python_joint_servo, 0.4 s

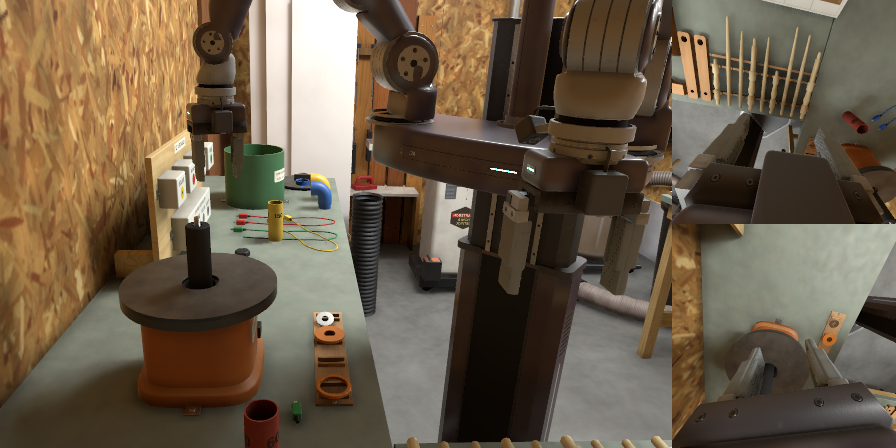R joints 36 35 -7 128 1 25 -107, 340 -385 317, 0 1 -100, -94 34 0, 58. L joints 10 19 17 116 0 28 35, 388 247 334, 1 0 -100, 71 -70 0, 94. Torso joints 855. Base. Camera 882 388 541, -71 -63 -32, -67 74 3
right.servo_j([0.621, 0.614, -0.129, 2.226, 0.025, 0.432, -1.866])
right.gripper.move(0.058)
left.servo_j([0.178, 0.324, 0.289, 2.030, 0.000, 0.491, 0.612])
left.gripper.move(0.094)
torso.move(0.855)
base.move(0.000, 0.000, 0.000)

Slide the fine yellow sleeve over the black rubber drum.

right.servo_j([0.951, 0.617, -0.098, 2.227, -0.007, 0.398, -2.086])
left.servo_j([0.177, 0.324, 0.289, 2.030, -0.002, 0.491, 0.615])
